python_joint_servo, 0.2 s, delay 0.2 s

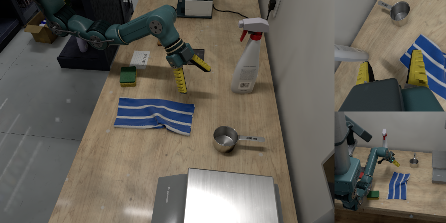R joints 9 17 46 57 -10 -84 31, 576 -191 127, 55 -26 -80, -62 -76 -18, 92. Torso joints 299. Base. Camera 580 -823 747, -11 62 -78, 99 13 -4
arm.servo_j([0.156, 0.294, 0.809, 0.993, -0.172, -1.469, 0.549])
arm.gripper.move(0.092)
torso.move(0.299)
base.move(0.000, 0.000, 0.000)

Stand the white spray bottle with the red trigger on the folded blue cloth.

arm.servo_j([0.069, 0.209, 0.785, 1.084, -0.228, -1.211, 0.456])
